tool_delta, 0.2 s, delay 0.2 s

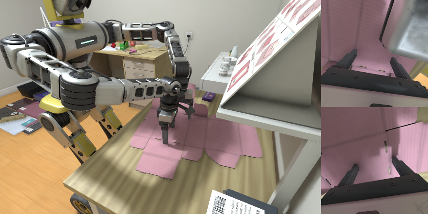R 30 458 545, 1 100 0, -30 0 -95, 95. L 73 437 648, -3 100 -5, -97 -1 25, 96. Base. Camera 473, -1 52 85, 100 1 0

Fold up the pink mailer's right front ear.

R487522483500499500454 L499494525501500505500 B500500500
